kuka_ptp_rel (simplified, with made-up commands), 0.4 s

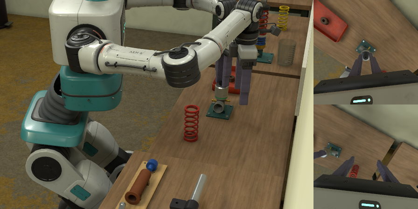R joints 97 35 -80 86 -85 104 -128, 506 -184 201, 0 0 -100, 0 -100 0, 90. L joints 86 18 -80 87 86 -99 97, 481 50 124, 0 0 -100, 49 -87 0, 28. Torso joints 218. Base. Camera 249 -1573 932, 0 87 -49, 100 0 0

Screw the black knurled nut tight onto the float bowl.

R: PTP_REL {A1 0.19, A2 -0.09, A3 0.07, A4 -0.17, A5 0.12, A6 0.20, A7 -0.04}
L: PTP_REL {A1 -0.44, A2 -0.25, A3 0.95, A4 -0.17, A5 -0.53, A6 -0.93, A7 42.09}
SET_torso({t1 -2.0})
